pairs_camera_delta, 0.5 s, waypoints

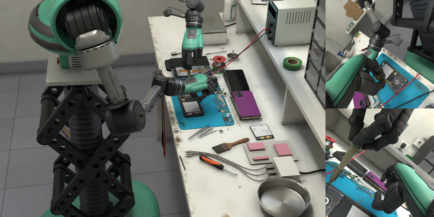R 174 -51 1917, 60 52 61, 74 -66 -16, 16, tips 17 25 106, 17 68 107, 6 44 74, -10 41 66, -21 39 60. L 94 -160 1941, 4 84 54, 17 -54 82, 4, tips 14 -37 124, 23 -55 124, 6 -57 124, -10 -43 56, -22 -42 51. Base. Camera 1888, -1 -81 -58

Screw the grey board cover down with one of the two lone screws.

R: position x=+0 y=+0 z=+0 thumb thumb_x=+0 thumb_y=-1 thumb_z=+1 index index_x=+0 index_y=+0 index_z=+0 middle middle_x=+0 middle_y=+0 middle_z=+0 ring ring_x=+0 ring_y=+0 ring_z=+0 little little_x=+0 little_y=+0 little_z=+0 | L: position x=+3 y=+3 z=+1 rotation rx=+1.9 ry=+45.3 rz=+33.6 grip=-4 thumb thumb_x=+2 thumb_y=-15 thumb_z=-5 index index_x=-1 index_y=+8 index_z=-3 middle middle_x=+0 middle_y=+8 middle_z=-3 ring ring_x=+0 ring_y=+1 ring_z=+1 little little_x=+0 little_y=+0 little_z=+0 | base forward=+0 left=+0 turn_left=+0.0
